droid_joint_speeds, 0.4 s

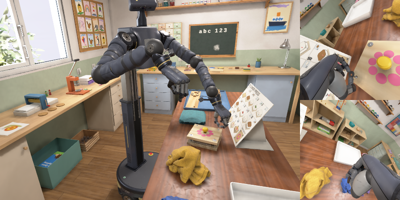R joints 37 59 -17 94 57 -78 12, 577 -447 374, 0 -1 -100, 100 0 0, 0, tips 21 44 80, 17 48 125, 6 43 74, -10 40 66, -22 39 60. L joints 60 5 -96 49 46 -31 40, 633 -25 72, 0 0 -100, -89 46 0, 7, tips 17 -31 107, 18 -61 108, 7 -44 64, -10 -43 57, -22 -41 52. Torso joints 874. Base. Camera 910 -1080 629, -57 75 -34, 80 59 -5

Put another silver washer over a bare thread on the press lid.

[0.00, 0.00, 0.00, 0.00, 0.00, 0.00, 0.00, 1.00, 0.000, 0.000, 0.000, 0.000, 0.000, 0.000, 0.000, 0.000, 0.000, 0.000, 0.000, 0.000, 0.000, 0.000, 0.000, -0.05, -0.04, 0.00, -0.10, -0.01, 0.05, -0.02, 1.00, 0.000, 0.000, 0.000, 0.000, 0.000, 0.000, 0.000, 0.000, 0.000, 0.000, 0.000, 0.000, 0.000, 0.000, 0.000, 0.000, 0.000, 0.000, 0.000]
